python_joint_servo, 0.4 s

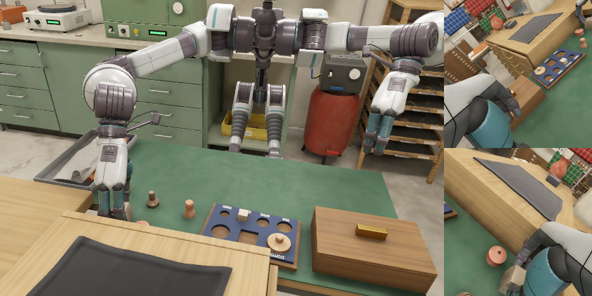R joints 111 43 -65 76 61 -66 23, 973 -290 47, 1 -1 -100, 99 14 0, 32, tips 22 32 153, 30 84 154, 6 85 155. L joints 149 65 -102 108 86 -61 26, 771 305 188, 0 1 -100, -94 33 0, 49, tips 21 -23 153, 30 -93 155, 6 -93 155. Torso joints 272. Camera 1501 22 576, -84 -11 -53, -15 99 3
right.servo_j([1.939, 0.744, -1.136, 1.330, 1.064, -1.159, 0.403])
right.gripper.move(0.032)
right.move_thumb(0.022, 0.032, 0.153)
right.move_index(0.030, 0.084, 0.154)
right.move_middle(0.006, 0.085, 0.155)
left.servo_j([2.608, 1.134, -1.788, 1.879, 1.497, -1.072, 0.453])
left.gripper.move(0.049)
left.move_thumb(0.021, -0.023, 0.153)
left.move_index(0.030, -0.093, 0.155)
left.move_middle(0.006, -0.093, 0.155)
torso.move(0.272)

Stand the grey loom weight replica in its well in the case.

right.servo_j([1.958, 0.744, -1.126, 1.334, 1.072, -1.186, 0.400])
right.gripper.move(0.017)
right.move_thumb(0.022, 0.046, 0.150)
right.move_index(0.030, 0.076, 0.153)
right.move_middle(0.006, 0.081, 0.153)
left.gripper.move(0.050)
